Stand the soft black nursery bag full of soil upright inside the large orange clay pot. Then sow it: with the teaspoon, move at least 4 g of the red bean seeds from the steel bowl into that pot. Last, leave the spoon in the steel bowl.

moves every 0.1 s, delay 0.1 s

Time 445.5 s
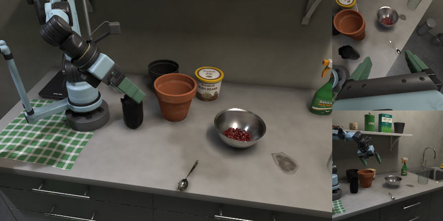C538 R475594392561578515552475418094

hold
R499502503500499501500
R499506509499498503500
R497514519498495505500
R496521530497492508500
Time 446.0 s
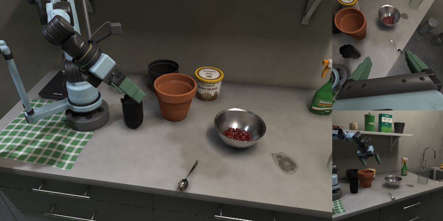C538 R474596395558580516555476420094

R494528539496490511500
R493532545496488514500
R492534546496487515500
R492534548495486515500
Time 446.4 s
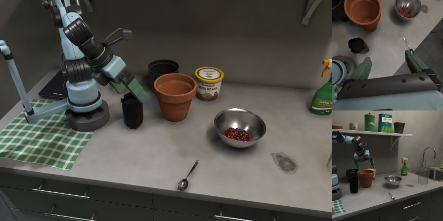C538 R471609412540590519571483431094

R492534548495486514500
R492533547495486514500
R492531544495486514500
R493529541495486513500
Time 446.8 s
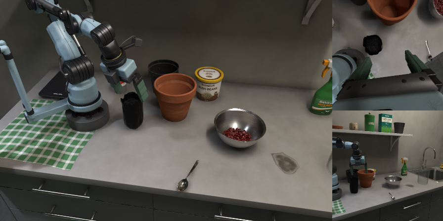C538 R468622431518597517585493448094

R494523532495489509500
R496515522496493506500
R498508513498496503500
hold
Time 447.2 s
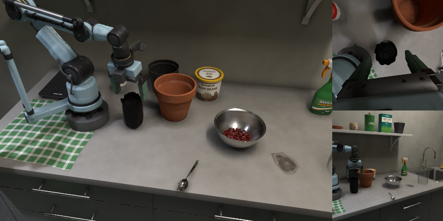C538 R466629440507599512591499458094

hold
hold
R501505500
R501510501
R500518501
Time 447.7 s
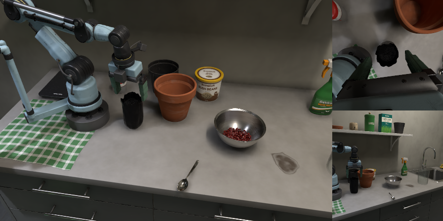C538 R466631441506599513591500458094

R500524501
R501528501
R501527502
R500521501
